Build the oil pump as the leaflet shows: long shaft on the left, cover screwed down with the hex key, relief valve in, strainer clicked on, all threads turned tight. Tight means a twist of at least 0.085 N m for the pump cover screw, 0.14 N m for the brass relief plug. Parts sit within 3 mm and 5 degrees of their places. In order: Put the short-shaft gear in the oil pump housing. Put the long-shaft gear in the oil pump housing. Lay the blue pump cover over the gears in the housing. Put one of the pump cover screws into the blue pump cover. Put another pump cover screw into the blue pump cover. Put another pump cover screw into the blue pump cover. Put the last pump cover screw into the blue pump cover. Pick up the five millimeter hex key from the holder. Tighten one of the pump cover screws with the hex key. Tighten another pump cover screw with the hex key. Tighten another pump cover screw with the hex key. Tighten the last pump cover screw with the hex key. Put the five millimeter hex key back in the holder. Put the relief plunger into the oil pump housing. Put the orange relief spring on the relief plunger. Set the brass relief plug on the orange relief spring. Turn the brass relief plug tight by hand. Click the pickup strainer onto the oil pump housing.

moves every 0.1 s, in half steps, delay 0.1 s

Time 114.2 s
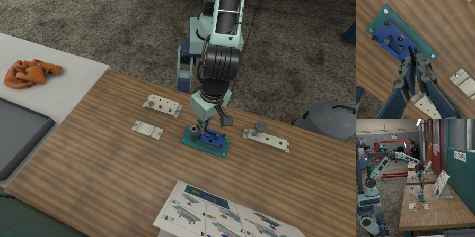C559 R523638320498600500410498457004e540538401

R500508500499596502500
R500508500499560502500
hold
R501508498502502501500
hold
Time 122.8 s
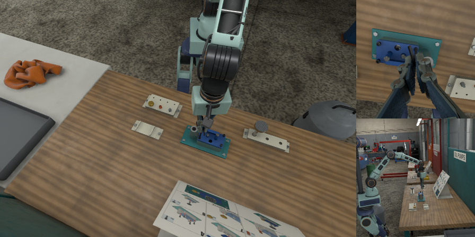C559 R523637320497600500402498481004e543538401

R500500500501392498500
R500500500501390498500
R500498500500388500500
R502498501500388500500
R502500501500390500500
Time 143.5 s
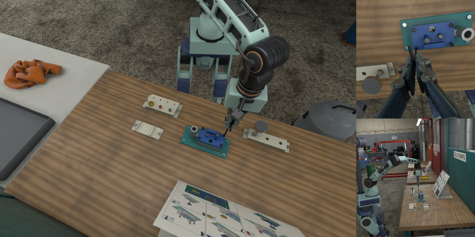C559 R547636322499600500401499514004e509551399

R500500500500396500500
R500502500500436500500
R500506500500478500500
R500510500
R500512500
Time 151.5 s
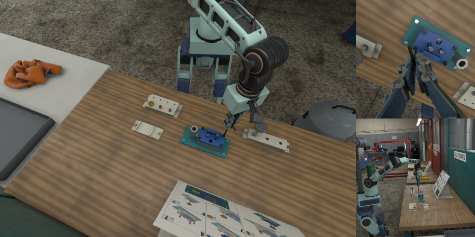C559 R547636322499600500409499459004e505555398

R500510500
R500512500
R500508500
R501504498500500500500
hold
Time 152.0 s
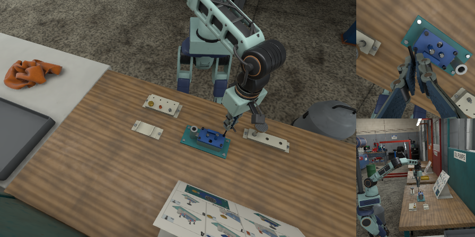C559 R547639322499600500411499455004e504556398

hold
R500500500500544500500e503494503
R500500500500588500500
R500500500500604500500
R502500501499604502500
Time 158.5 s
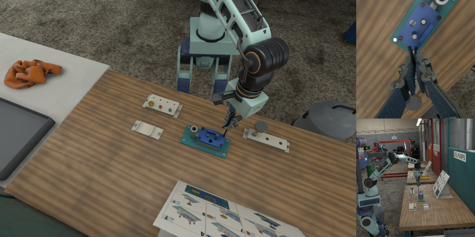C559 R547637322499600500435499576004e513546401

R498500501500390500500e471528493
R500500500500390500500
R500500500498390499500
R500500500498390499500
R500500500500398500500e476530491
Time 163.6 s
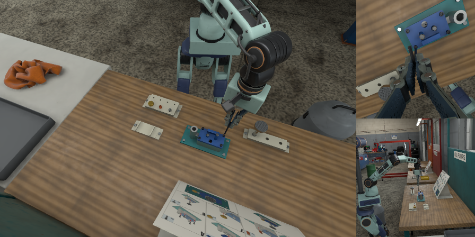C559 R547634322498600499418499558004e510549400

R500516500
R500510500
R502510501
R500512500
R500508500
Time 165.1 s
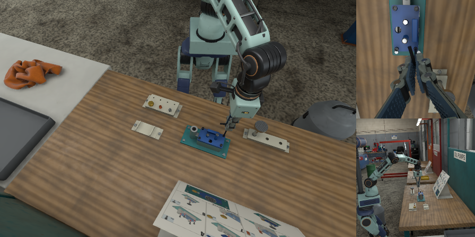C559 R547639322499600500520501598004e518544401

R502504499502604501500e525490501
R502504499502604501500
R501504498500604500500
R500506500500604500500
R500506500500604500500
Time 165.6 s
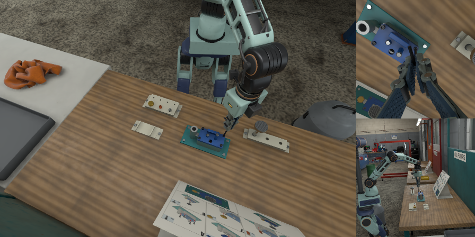C559 R547639322498600500595502530004e527540402

R500506500500604500500
R501506498500604500500e521494500
R501506498500604500500
R500506500500604500500
R500506500500604500500
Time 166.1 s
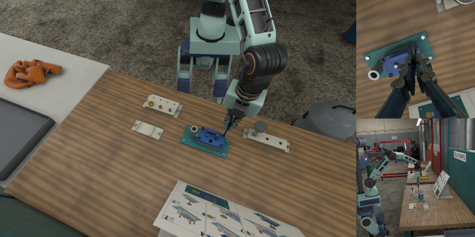C559 R547638322498600500583501445004e532538402

R500506500500604500500
R500506500500604500500
R500506500500602500500e521498500
R500506500500602500500
R500508500500602500500
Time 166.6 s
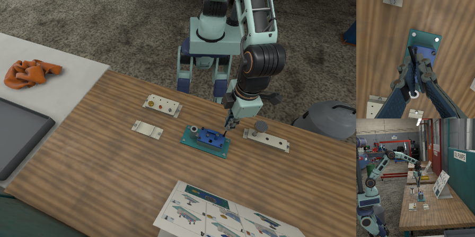C559 R546638322499600500491500400004e540536403

R502508501499602502500
R502508501501602502500
R500508500502602501500e520502497
R500508500500602500500e517502499
R500508500500596500500e527500500
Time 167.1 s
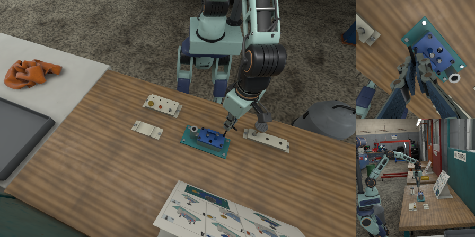C559 R547638323499600500417499444004e546535403

R500508500499562502500
hold
hold
hold
R499498498500492500500
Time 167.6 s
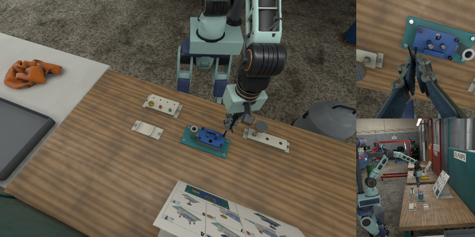C559 R547638323499600499401499487004e550535404

R499490498500478500500
R500486500500442500500
R500486500500408500500
R500488500500394500500
R500488500500392500500
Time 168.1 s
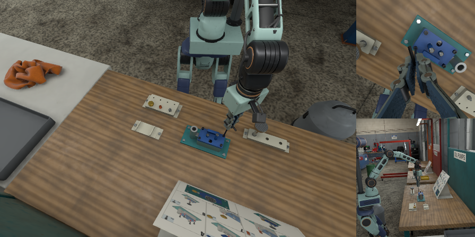C559 R547636323498600500415498448004e547535404

R500488500500390500500
R500488500500390500500
R500488500501388498500
R500488500501392498500e471502500
R500490500500392500500e471504500
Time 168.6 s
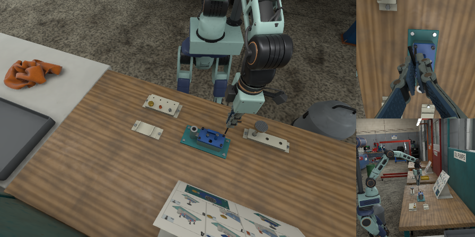C559 R547633323499600499502499400004e541534405

R500490500500396500500e475504501
R500494500500436500500
hold
hold
R500500500500500500500
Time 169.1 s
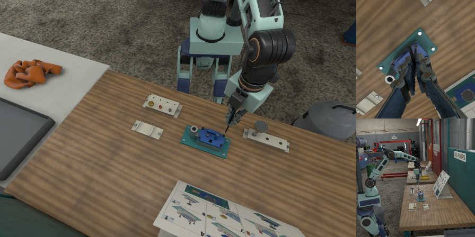C559 R547631322499600500566501425004e536535405

hold
R500502500500498500500
R501520498500490500500
R501536498500486500500
R500536500500490500500
R500522500
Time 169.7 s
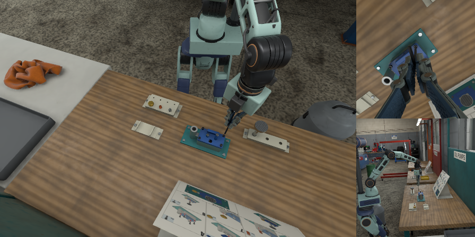C559 R547635322499600500571501429004e536536404

R500516500
R500514500
R500510500
hold
hold
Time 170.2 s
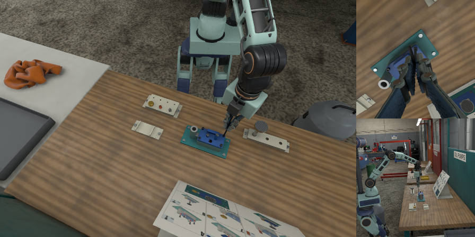C559 R547638322499600499572501430004e535537403

R498508499500530500500
R498508499500562500500
R498508499500574500500
R500508500500572500500
R500508500500562500500
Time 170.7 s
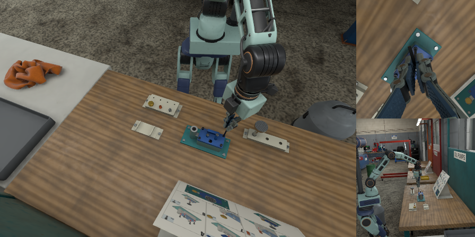C559 R546638322499600499536500407004e539536403

R500508500501550502500
R500508500502546501500
R498508499500544500500e502500499
R498508501500544500500
R498508499500544500500
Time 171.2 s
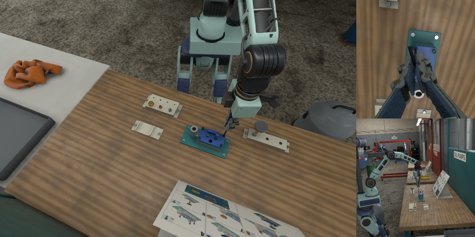C559 R546638322499600500495500400004e541536403

R500508500500544500500
R500508500499546502500
R500508500501546502500
R498508499502542501500
R498508501500532500500
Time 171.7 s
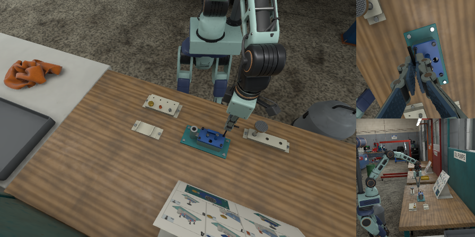C559 R547638323498600499456499410004e544535403

R501500498500488500500
hold
hold
hold
hold
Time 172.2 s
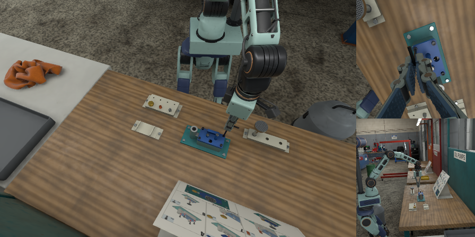C559 R547638322499600500454499411004e544536403

R500492500
R500486500
R500488500
R500494500500492500500
R500496500500452500500
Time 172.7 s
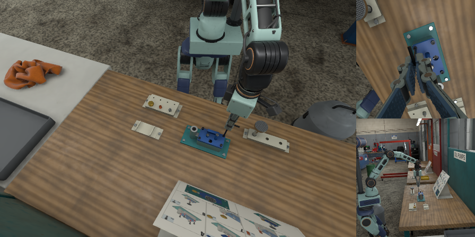C559 R546636322499600499454499411004e544535404

R500492500500412500500
R498492499500394500500
R500492500500390500500
R501492498500390500500
R499492496500390500500e470506495
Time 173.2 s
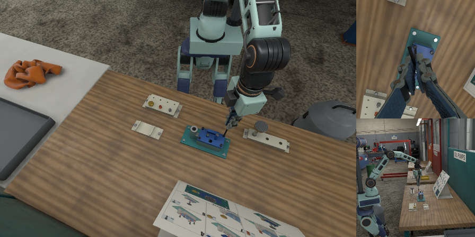C559 R546634322498600499528500404004e540535405

R495494494502390501500e467510492
R494494492500390500500
R497492491501390498500
R497494489500390500500
R496494486500390500500
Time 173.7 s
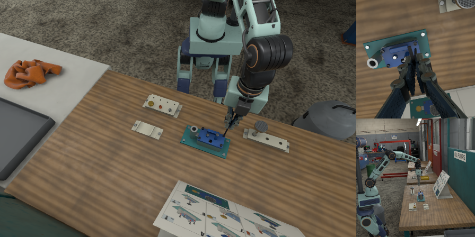C559 R546632320499600500599501485004e531538403

R493494488500388500500
R494494486500390500500
R496496486500392500500e470522487
R494496486498388499500
R493496488500390500500
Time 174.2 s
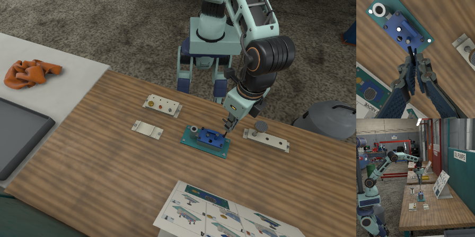C559 R544631317498600500570501571004e525542400

R495494488500390500500
R495496488500388500500
R495498490498388499500
R497498491498390499500
R498496493500390500500e476524491
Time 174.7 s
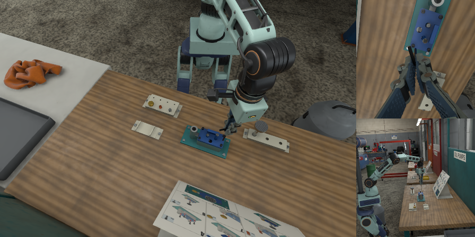C559 R543630314499600500473500596004e519547397

R497496495500388500500
R497498497500390500500
R499498498498390499500
R500500500498390499500
R500500500499398502500e481522494
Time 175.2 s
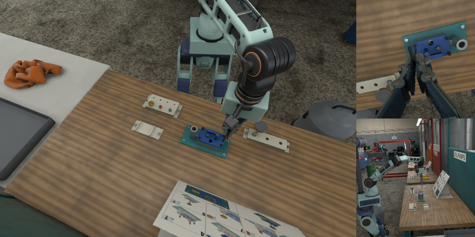C559 R542629312499600500401499515004e513554395

R500500500500436500500
R500500500500478500500
hold
R500500500500500500500
hold
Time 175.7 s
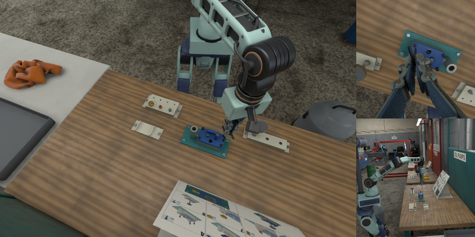C559 R542629312498600499403498477004e511556394

R500504500
R502518501500506500500
R504534499500510500500
R502534499
R501522498500502500500
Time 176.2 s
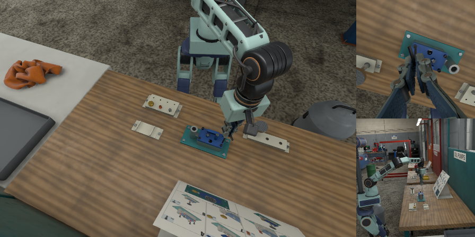C559 R543633312498600500402498480004e511557393

R500514500
R500514500
hold
hold
R501502498
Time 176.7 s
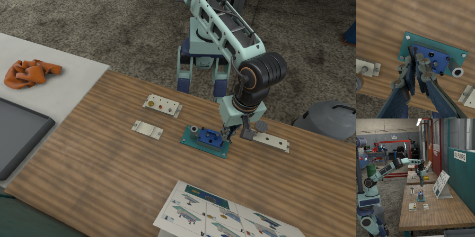C559 R543637312498600500402498481004e510558393

hold
R500500500
R500492500
R500480500
R500462500
R500454500
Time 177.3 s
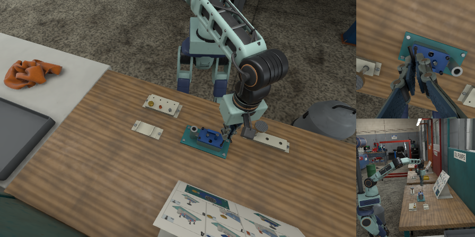C559 R543633312498600500402498481004e511557393

R500468500
R500490500
hold
hold
R500506500500490500500
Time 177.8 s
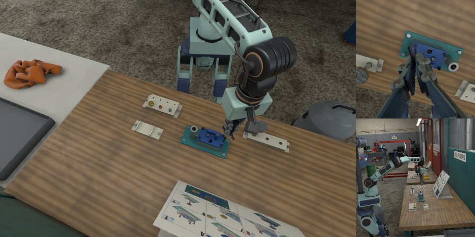C559 R543629312498600500402498481004e512556394

R500514500500480500500
R502518501500474500500e487518494
R501520502500474500500e466546488
R498522501500478500500e459562484
R496522499500486500500e467560486
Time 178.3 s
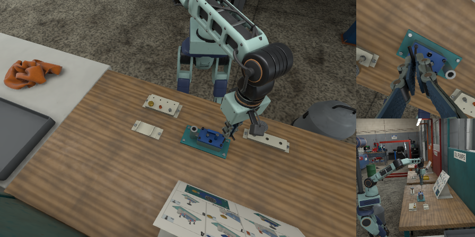C559 R543633312498600500407498462004e508561392

R498516499500494500500e482538490
R500512500
R500510500
R502512501
R502510501
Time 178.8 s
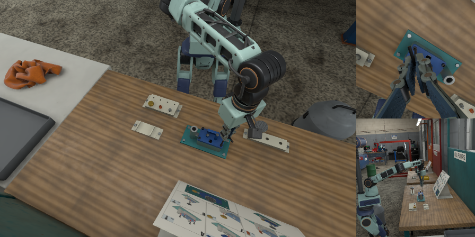C559 R543637312498600499409498458004e503569390

hold
hold
R500500500
R500488500
R498466499e499498502
R500452500e501502498
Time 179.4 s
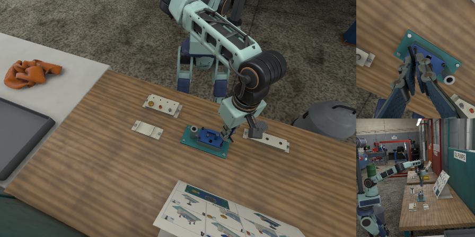C559 R543637312498600500409498458004e503569390

R500468500
R500490500
hold
hold
R502520499500510500500
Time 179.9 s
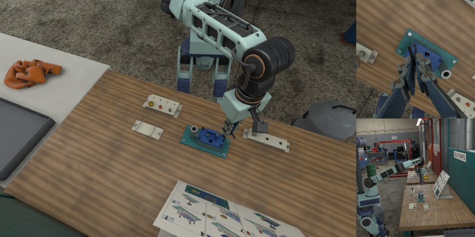C559 R543630312498600500409498458004e504569390

R504536499500520500500
R502534499500516500500
R500522500
R500516500
R500514500
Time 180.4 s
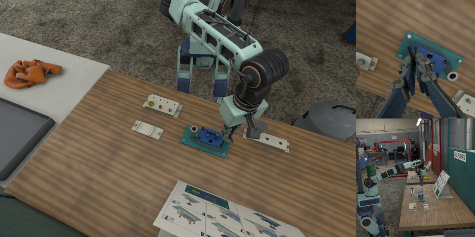C559 R543636312498600500405498468004e503571390

hold
R501506498
hold
hold
R500496500
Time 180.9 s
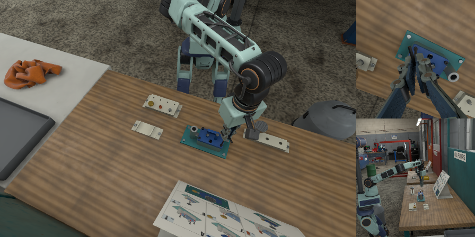C559 R543638312498600500405498468004e503571389

R500484500
R500464500e504492501
R500454500
R500470500
hold
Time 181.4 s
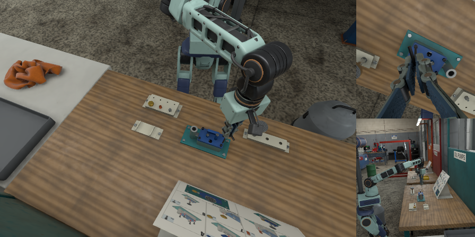C559 R543631312498600499405498468004e503569390

R500500500
hold
R500502500500502500500
R500520500500514500500
R500536500500526500500
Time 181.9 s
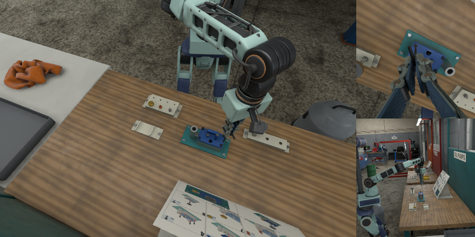C559 R543630312498600499405498469004e504568390

R501532498500520500500
R500520500
R500516500
R500514500
R500508500
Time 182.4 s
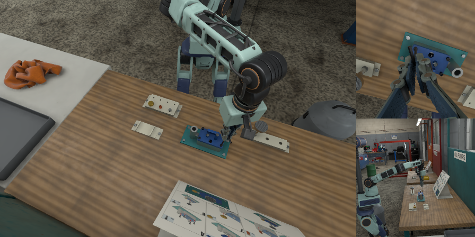C559 R543638312498600500402498480004e503571390

hold
hold
R500502500500544500500e499498502
R500502500500588500500
R502502501500602500500
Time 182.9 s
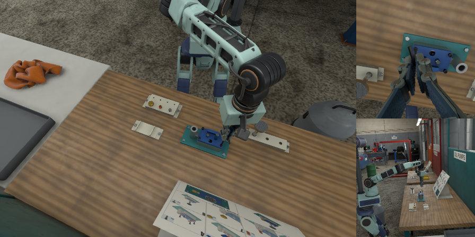C559 R543638312498600500400498503004e503571390

R502502499500604500500e507484504
R502502499500604500500
R502502499500606500500
R502502501500606500500e511482505
R502502499501604498500
